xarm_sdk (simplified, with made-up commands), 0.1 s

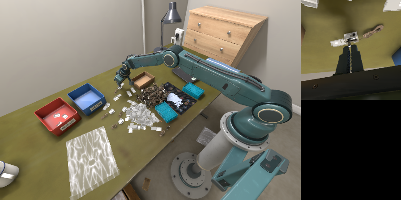R 736 165 782, 48 15 -87, -30 95 0, 5. Camera 78 448 1364, 49 -44 -75, -67 -75 0
arm.set_servo_cartesian([735.5, 164.9, 781.9, 179.9, 30.0, -162.7])
arm.set_gripper_position(36)

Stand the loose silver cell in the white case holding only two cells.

arm.set_servo_cartesian([735.3, 164.9, 775.5, 179.9, 30.1, -162.7])
arm.set_gripper_position(44)
